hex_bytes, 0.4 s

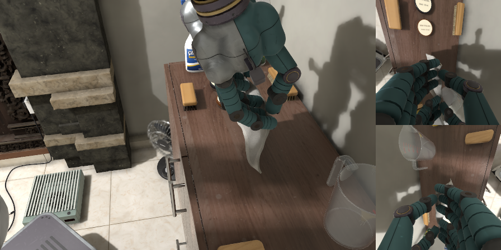R 141 404 493, 39 92 8, -91 40 -14, 2, tips 0 -18 232, 37 1 233, 0 12 236, -37 5 233. L 118 406 636, 39 92 7, 91 -39 14, 2, tips 0 15 230, 37 -8 233, 0 -15 234, -37 -12 233. Camera 631, -2 67 74, 100 4 0

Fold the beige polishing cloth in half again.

7EE7E57E681E806802FFF80080080080080080080080080080080080080E8127EB800800800FFD800800800800800800800800800800800800
